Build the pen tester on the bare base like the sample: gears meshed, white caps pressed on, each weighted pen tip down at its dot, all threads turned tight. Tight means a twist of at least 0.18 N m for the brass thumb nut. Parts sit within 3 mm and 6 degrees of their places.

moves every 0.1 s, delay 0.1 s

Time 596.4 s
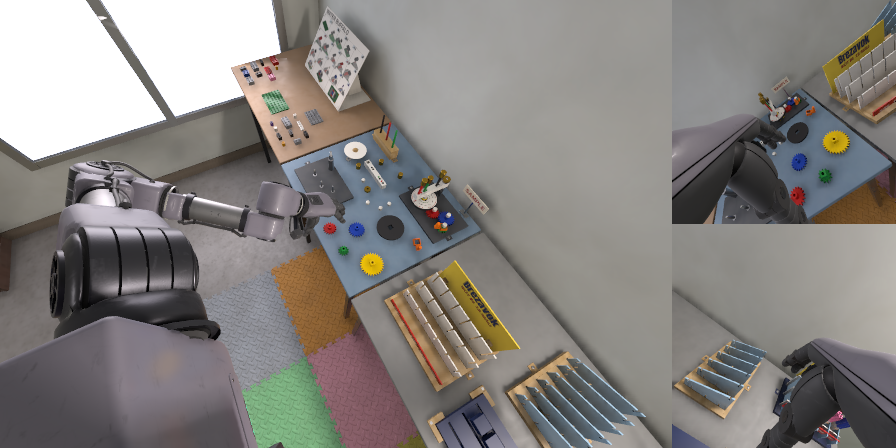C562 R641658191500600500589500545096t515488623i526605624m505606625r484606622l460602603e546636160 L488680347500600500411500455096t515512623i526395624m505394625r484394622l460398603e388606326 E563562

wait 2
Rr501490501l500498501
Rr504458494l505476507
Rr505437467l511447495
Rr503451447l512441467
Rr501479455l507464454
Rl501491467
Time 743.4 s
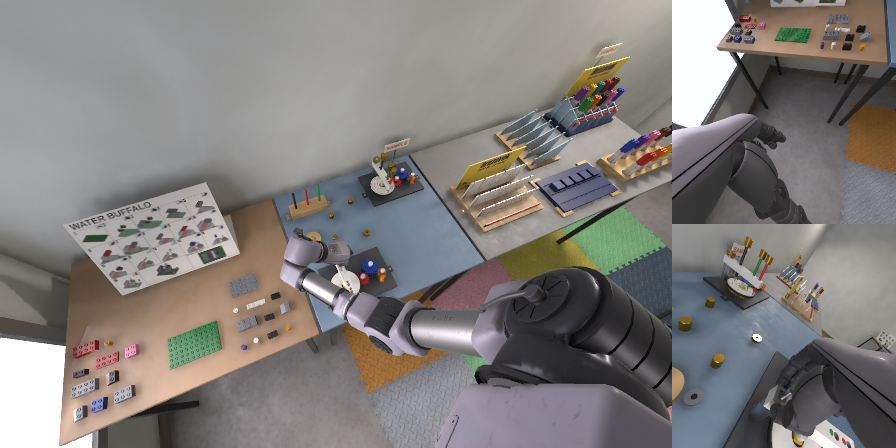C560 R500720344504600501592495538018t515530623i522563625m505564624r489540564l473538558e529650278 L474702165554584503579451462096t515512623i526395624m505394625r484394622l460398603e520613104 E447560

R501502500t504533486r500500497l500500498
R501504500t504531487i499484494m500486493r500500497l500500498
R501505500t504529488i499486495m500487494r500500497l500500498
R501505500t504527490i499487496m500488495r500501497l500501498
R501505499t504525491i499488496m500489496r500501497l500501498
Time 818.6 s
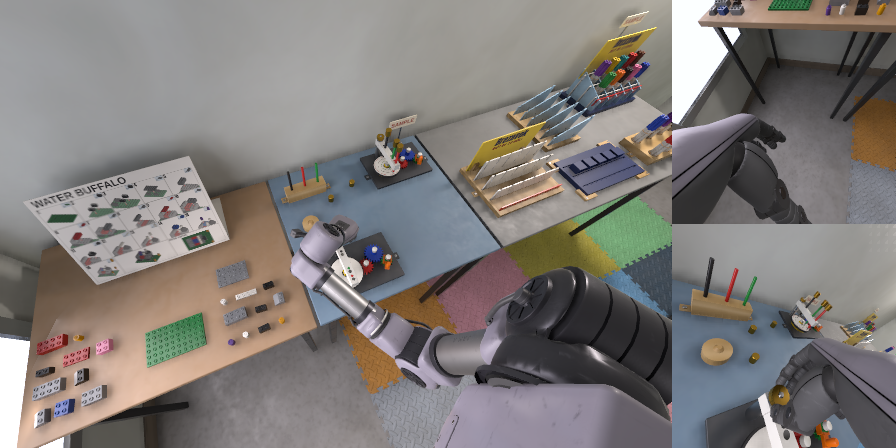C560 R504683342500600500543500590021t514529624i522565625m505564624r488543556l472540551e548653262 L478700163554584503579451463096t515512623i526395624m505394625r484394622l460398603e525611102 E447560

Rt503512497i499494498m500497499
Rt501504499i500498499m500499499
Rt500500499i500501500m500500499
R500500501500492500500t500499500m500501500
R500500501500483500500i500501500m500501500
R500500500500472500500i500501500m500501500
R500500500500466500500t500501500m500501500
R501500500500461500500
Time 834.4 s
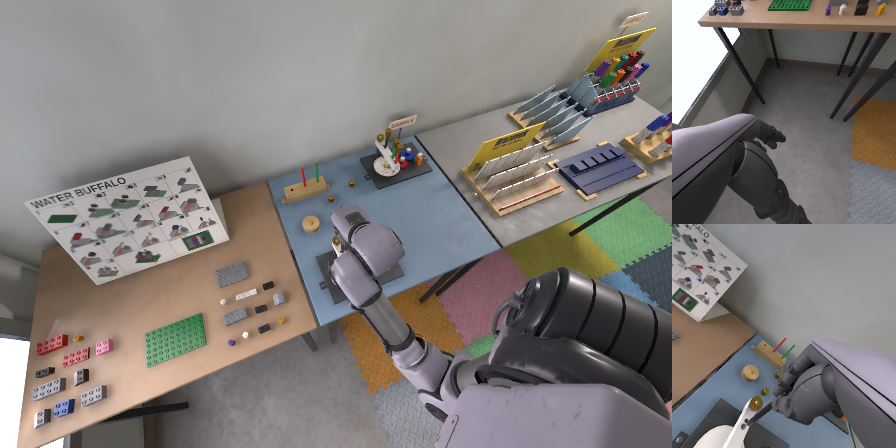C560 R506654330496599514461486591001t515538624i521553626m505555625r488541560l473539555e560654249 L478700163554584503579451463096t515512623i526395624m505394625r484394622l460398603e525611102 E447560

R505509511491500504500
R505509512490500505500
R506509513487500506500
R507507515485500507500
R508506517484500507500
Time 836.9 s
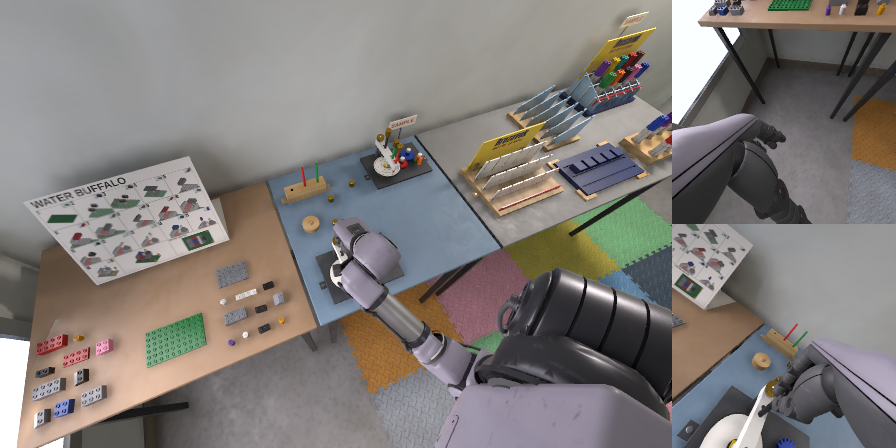C560 R507671332494599509461489592002t515538625i521553626m505556625r488541560l473539555e573653250 L478700163554584503579451463096t515512623i526395624m505394625r484394622l460398603e525611102 E447560

hold
Rt500499500i500501500m500501500
Rt500499500i500501500m500501500
Rt500497500i500503500m500503500
Rt500494500i501508500m500507500r500500502l500500501
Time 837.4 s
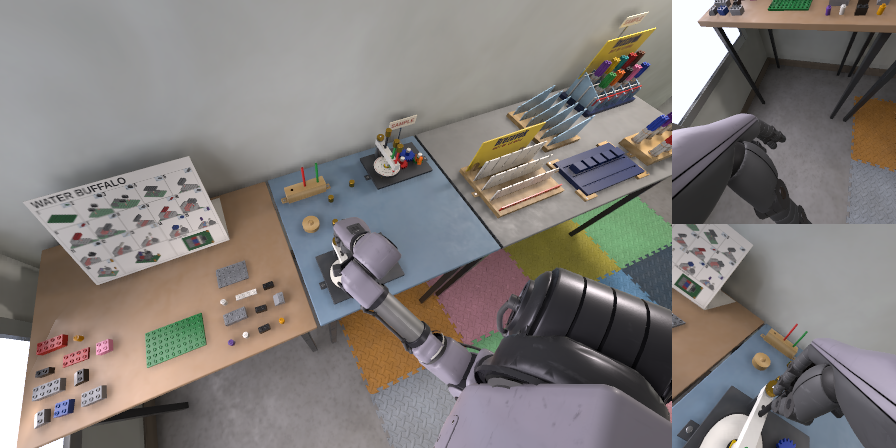C560 R507671332494599509461489592005t515536625i521554626m505557625r488541560l473539555e573653250 L478700163554584503579451463096t515512623i526395624m505394625r484394622l460398603e525611102 E447560

R500499500i501509500m500507500r500499503l500499503
Rm500504500r500499504l500499503
Rt500499499m500501500l500499503
Rr500500502
L500499500
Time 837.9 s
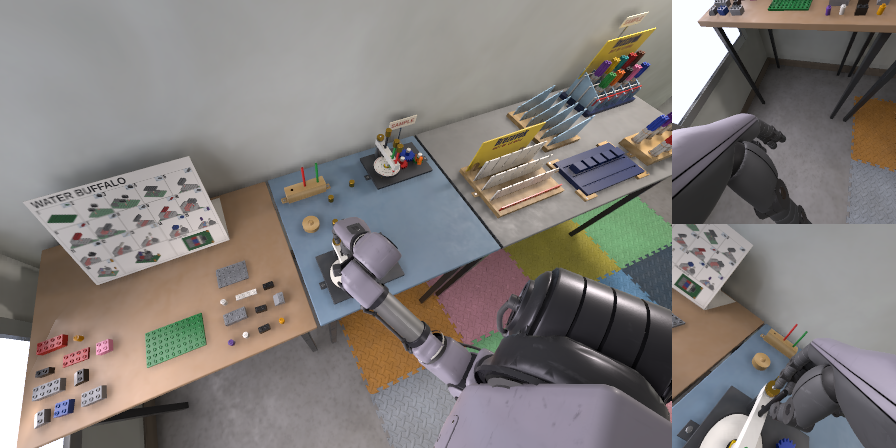C560 R507671332494599509461490592018t515531624i522564626m505564625r489540565l473538559e573653250 L478700163554584503579451463096t515512623i526395624m505394625r484394622l460398603e525611102 E447560

R500495500i500500499r500500501e500495500 L500495500e500495500
R500487500e500486500 L500487500e500487500
R500479500e500479500 L500479500e500479500
R500477500e500477500 L500477500e500477500
R500481500e500479500 L500481500e501481501
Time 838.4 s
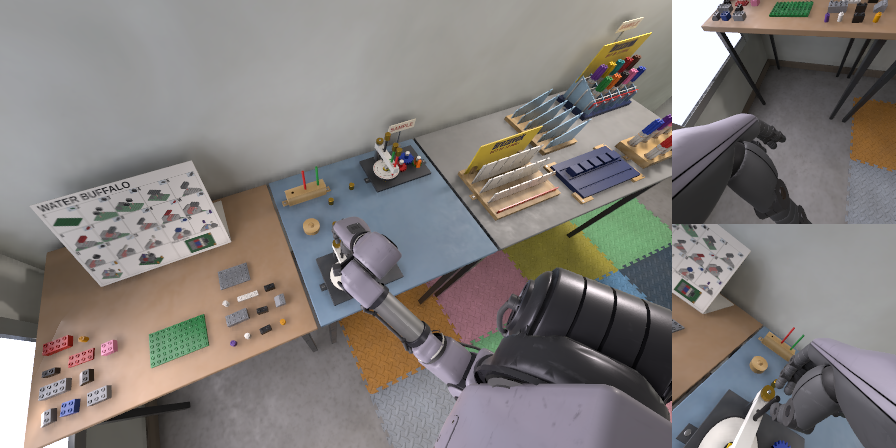C560 R505669332494599509462489592018t515530624i522564625m505564625r489540566l473537559e570651250 L475698164554584503579451462096t515512623i526395624m505394625r484394622l460398603e520608102 E447560

R500490500e501488500 L500490500e501490501
hold
hold
hold
hold
R496497515500499500500t500498500i500502500m500501500
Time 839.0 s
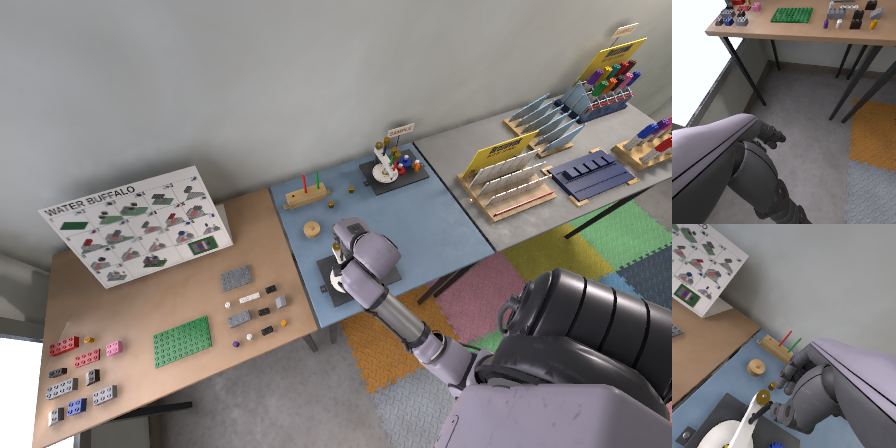C560 R505672333494599509463490592018t515530624i522564625m505564625r489540566l473537559e569653250 L472701165554584502578451461096t515512623i526395624m505394625r484394622l460398603e518611103 E447560

R492495531500497500500
R488496546500496500500
R486500550500495499500m500501500
R485503552501495499500
R485504554501495500500
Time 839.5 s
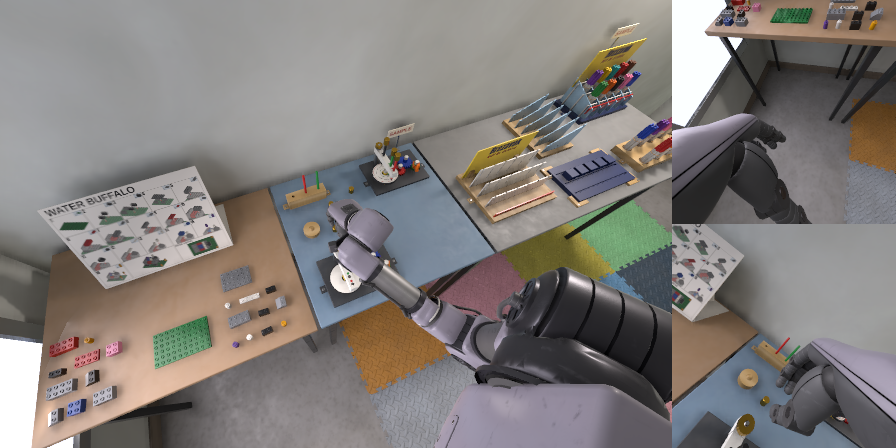C560 R500671352494599508457490590022t515529624i522566625m505565625r489540566l473537559e571652278 L473701165554584502578451461096t515512623i526395624m505394625r484394622l460398603e518611103 E447560

R486506553501495500500
R486507552500495500500
R485508552500495500500
R485508553501495500500
R486509552501495500500
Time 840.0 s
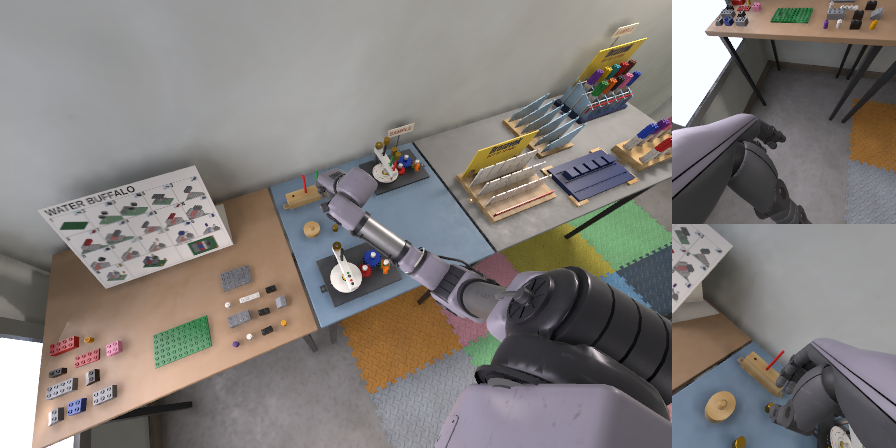C560 R493674379494600508449490586022t515529624i522566625m505566625r489540566l473537559e563645300 L472701165554584502578451461096t515512623i526395624m505394625r484394622l460398603e518611103 E447560

R485509552501495500500
R485510552501495500500
R485510551501495500500
R487510546501496500500
R489508536502496500500
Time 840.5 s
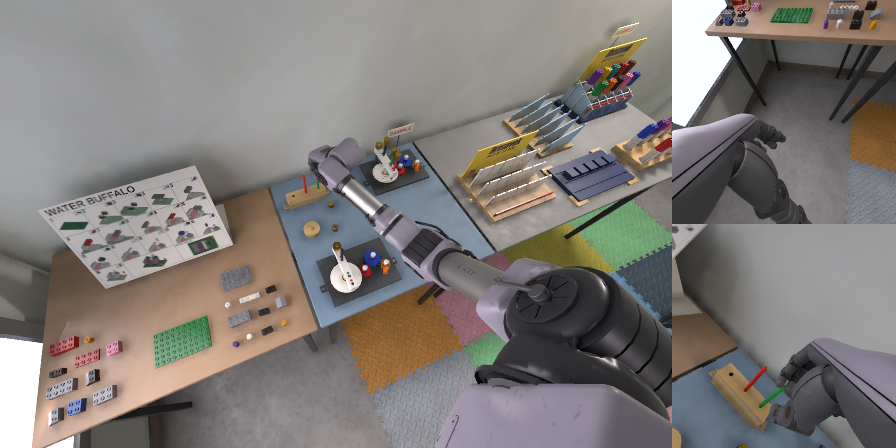C560 R486679406493600507442490581022t515529624i522566625m505566625r489540566l473537559e545633316 L472701165554584502578451461096t515512623i526395624m505394625r484394622l460398603e518611103 E447560

R493506521
R496503506501499499500
hold
hold
R500501500
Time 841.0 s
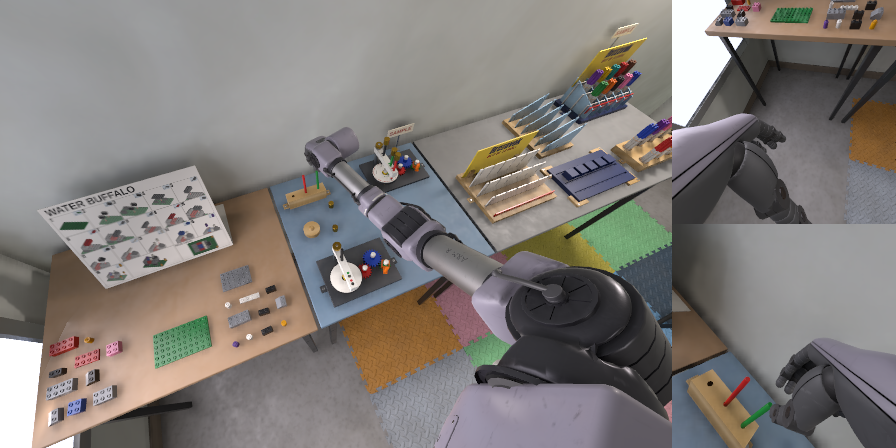C560 R484681414494599508440490579022t515529624i522566625m505566625r489540566l473537559e539629319 L472701165554584502578451461096t515512623i526395624m505394625r484394622l460398603e518611103 E447560

hold
R500507499
R500517498
R500523497
R500522498
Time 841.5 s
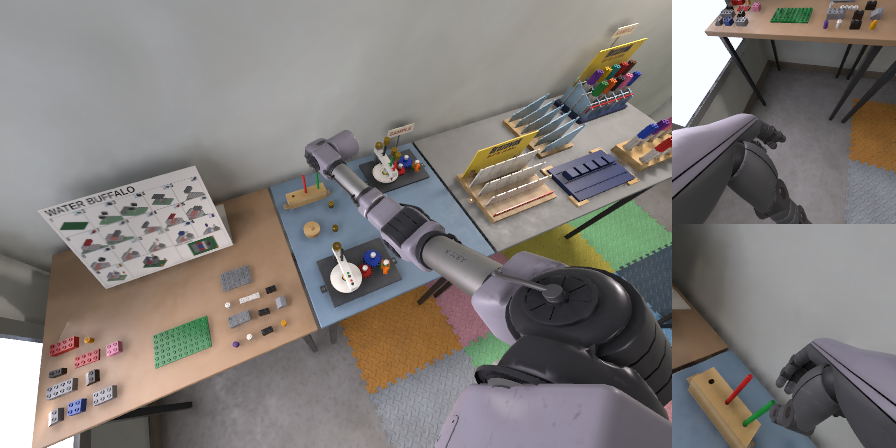C560 R484685413494599508440490579022t515529624i522566625m505566625r489540566l473537559e538629319 L472701165554584502578451461096t515512623i526395624m505394625r484394622l460398603e518611103 E447560

R500514500
hold
R500501500
hold
hold
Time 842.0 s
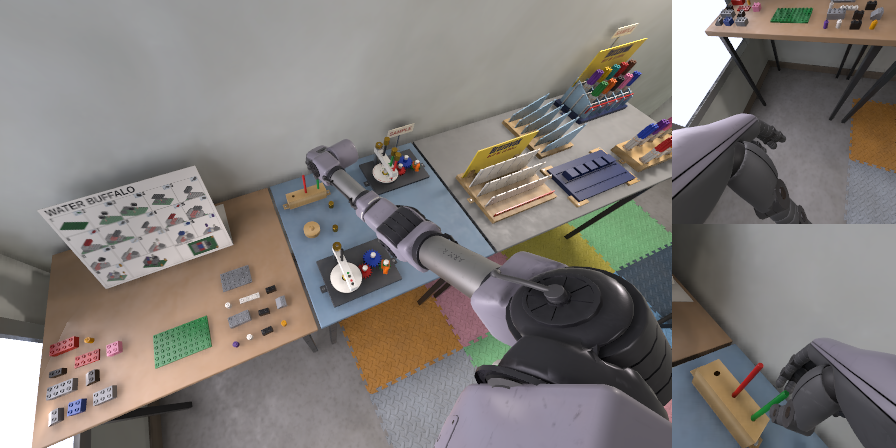C560 R484690413494599508440490579022t515529624i522566625m505566625r489540566l473537559e536628319 L472701165554584502578451461096t515512623i526395624m505394625r484394622l460398603e518611103 E447560

Rt500503500i500498500m500496500
Rt500504500i500496500m500495500
Rt500504500m500495500
Rt500504500i500496500m500495500
Rt500503500i500496500m500495500
Rt500503500i500496500m500494499
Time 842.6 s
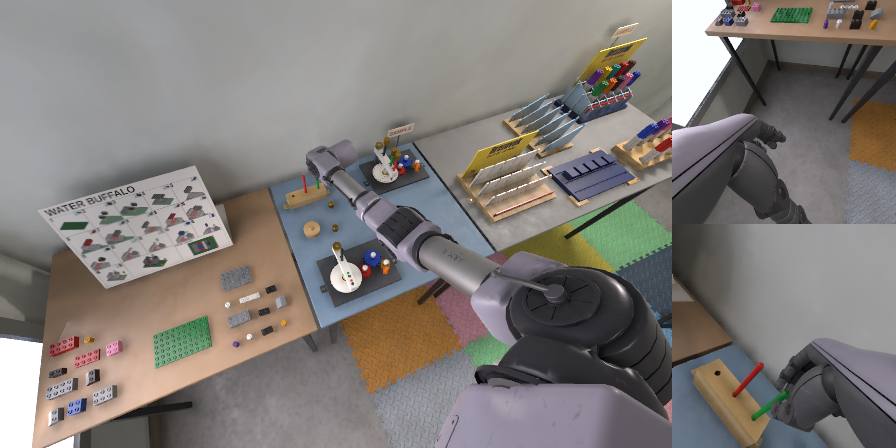C560 R484690413494599508440490579011t515534624i522561625m505559626r489540566l473537559e536628319 L472701165554584502578451461096t515512623i526395624m505394625r484394622l460398603e518611103 E447560

Rt500503500i500496500m500494499
Rt500504500i500496500m500495500
Rt500504500i500496500
Rt500499500i500495500
Rt501503499i500499499m500498499
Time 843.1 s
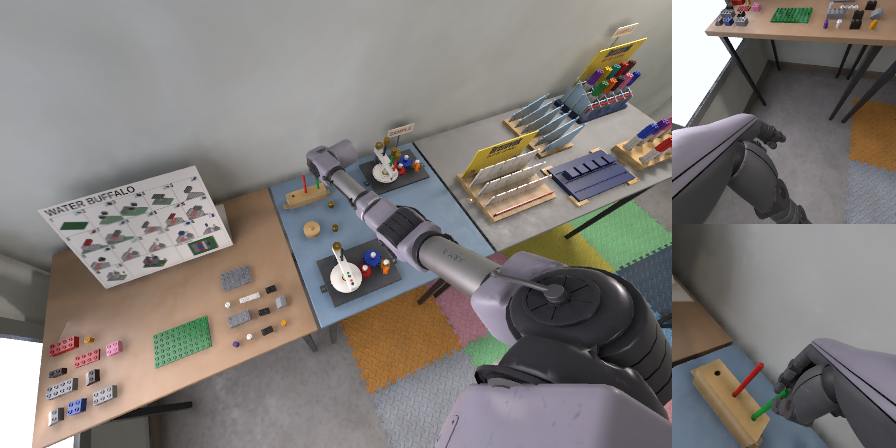C560 R484690413494599508440490579002t515537625i521556626m505552626r489540566l473537559e536628319 L472701165554584502578451461096t515512623i526395624m505394625r484394622l460398603e518611103 E447560

Rt501505498i500499499r500500498l500500498
Rt501507498m500498499r500500497
Rt500506499i500498500r500500497l500500497
R500494500t500505499i500497499r500501497
R500484500t500504499l500501498
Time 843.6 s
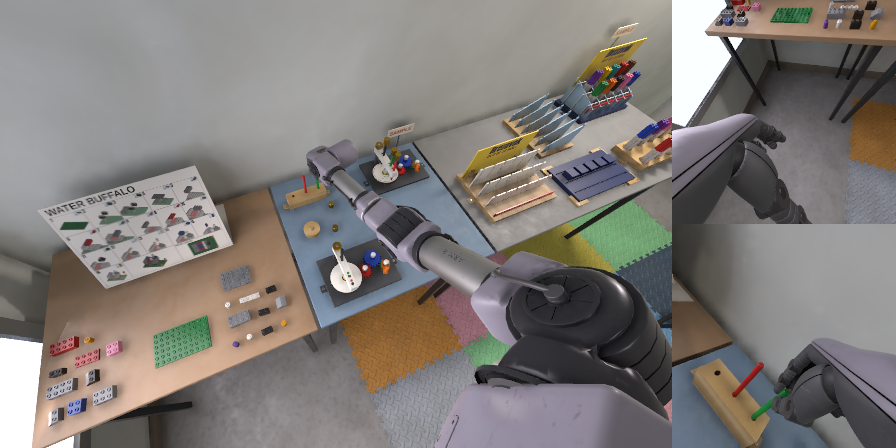C560 R484690413494599508440490579001t515538624i521556626m505552625r489540563l473538556e537629319 L472701165554584502578451461096t515512623i526395624m505394625r484394622l460398603e518611103 E447560

R500476500
R500472500
R502475495500497501500
R505479486500493501500
R510485476500487500500
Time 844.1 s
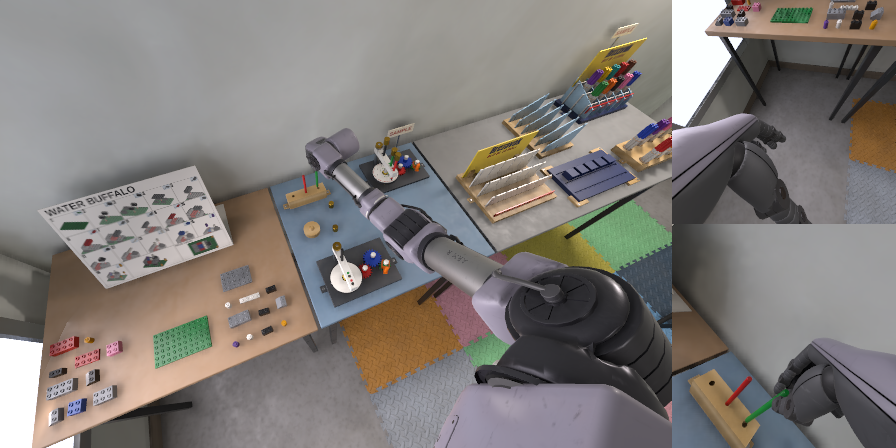C560 R484678412493599509438489578001t515537624i521556625m505552625r489541561l473538555e544631318 L472701165554584502578451461096t515512623i526395624m505394625r484394622l460398603e518611103 E447560

R512488469500483500500
R514490468500481500500
R514491468500481500500
R514491468499481500500
R515491468499480501500
